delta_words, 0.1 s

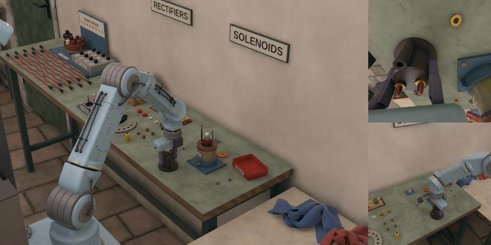R -52 1041 1634, 0 100 -1, 79 0 61, 50. Camera 1080, 0 48 88, 100 1 0

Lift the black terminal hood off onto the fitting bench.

R down 1 tipaway 0 open 11
